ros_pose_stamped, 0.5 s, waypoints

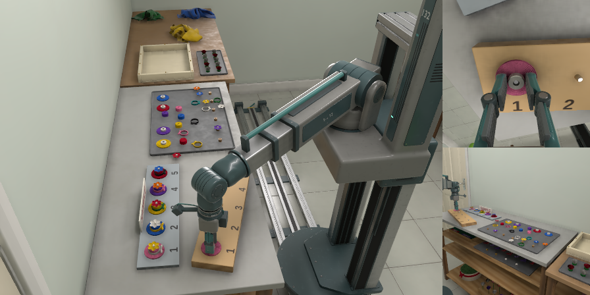R 541 310 48, 0 0 -100, -30 -96 0, 26. Base. Camera 602 1054 944, -10 -80 -59, -99 13 0
pose: {position: {x: 0.5408, y: 0.3104, z: 0.0480}, orientation: {x: 0.989, y: -0.150, z: 0.000, w: 0.000}}
gripper: {position: 0.0263}
base: {forward: 0.0000, left: 0.0000, turn_left: 0.000}

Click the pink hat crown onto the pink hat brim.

pose: {position: {x: 0.5405, y: 0.3084, z: 0.0686}, orientation: {x: 0.989, y: -0.145, z: -0.001, w: -0.002}}
gripper: {position: 0.0318}
